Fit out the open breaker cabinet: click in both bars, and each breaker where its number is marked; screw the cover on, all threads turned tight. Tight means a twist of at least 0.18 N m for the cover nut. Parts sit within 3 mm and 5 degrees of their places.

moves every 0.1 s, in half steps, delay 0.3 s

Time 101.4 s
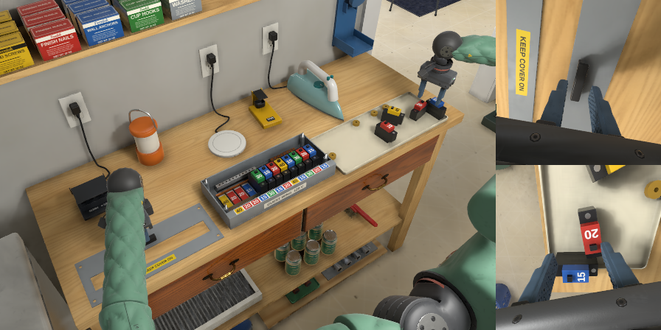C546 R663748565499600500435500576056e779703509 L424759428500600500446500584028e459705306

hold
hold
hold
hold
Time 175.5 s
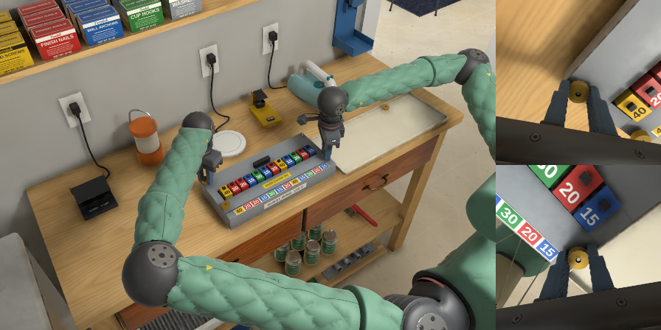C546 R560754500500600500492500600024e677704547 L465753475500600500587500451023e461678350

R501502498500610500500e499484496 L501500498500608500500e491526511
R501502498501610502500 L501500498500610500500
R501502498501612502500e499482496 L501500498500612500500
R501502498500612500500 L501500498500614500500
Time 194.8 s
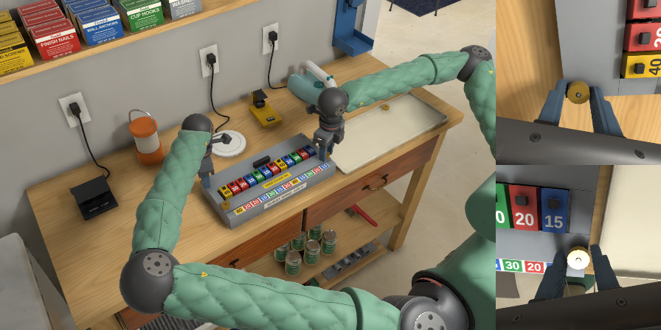C546 R561754500500600500544500590031e678702547 L465755475500600500549500413031e459682349

R502496499500452500500 L502496499500454500500
L501498498500486500500
L502496499
hold
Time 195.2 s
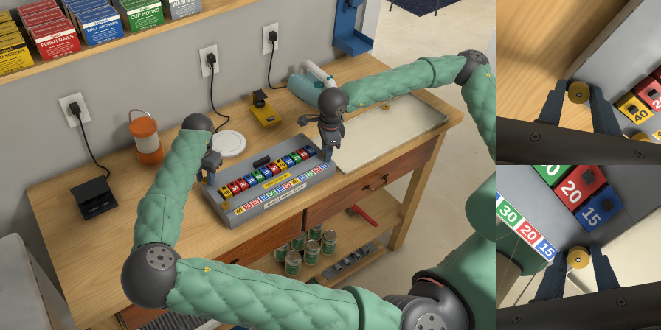C546 R561755500500600500483500599031e678705547 L465755475500600500591500458025e460679349

hold
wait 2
R502498499501546502500 L502496499500546500500
R502498499501592502500e498488499 L502496499500592500500e494518514
R502498499500608500500 L502496499500610500500
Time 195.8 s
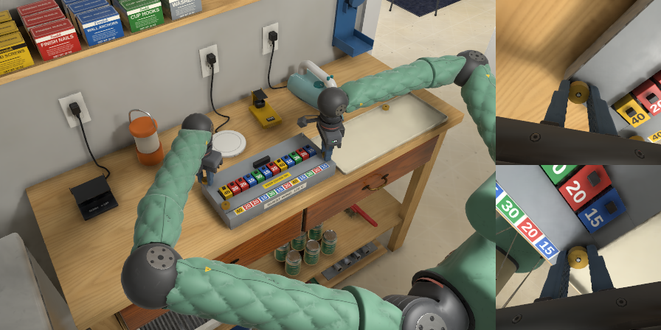C546 R561755500501600500483500599023e677705547 L465755475500600500591500459023e460679349

R504498499500612500500e494482495 L502496499500612500500
R502498499500614500500 L502496499500612500500
R504498499500612500500e496482495 L502496499500612500500e492522517
R504498499500612500500 L504496499500612500500
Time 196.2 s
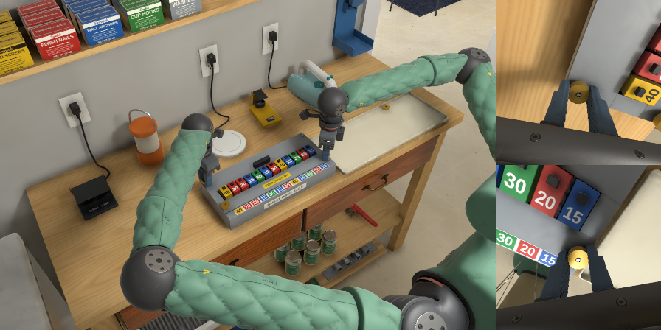C546 R561755500500600500544500590023e678701547 L465755475500600500549500413023e459683349

R504498499500612500500e494482495 L504496499500612500500e494520514
R504498499500612500500 L504496499500612500500
R504498499500610500500e494480493 L503496497500612500500e494520514
R504498499500612500500 L503498497500614500500
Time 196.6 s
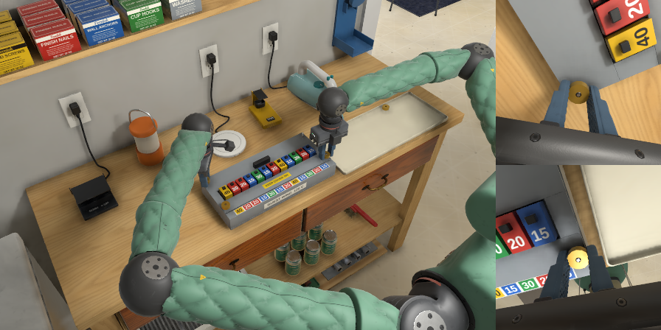C546 R561755500500600500596500527023e679696546 L465755475500600500468500405023e457687349

R504498499500612500500e492478494 L503498497500614500500e496518514
R504498499500612500500 L501498498500612500500
R504498499500612500500e491478492 L501498498500610500500
R504498499500610500500 L501498498500610500500e496518514
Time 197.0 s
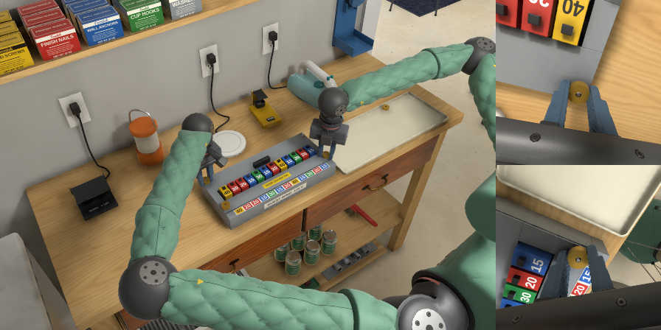C546 R561755500500600500586500448023e679690544 L465755475500600500409500459023e456691349

R504498499500610500500 L501498498500610500500
R504498499500612500500e491478492 L501498498500612500500e498516513
R504498499500612500500 L501498498500612500500
R504498499500610500500e490472488 L501498498500610500500
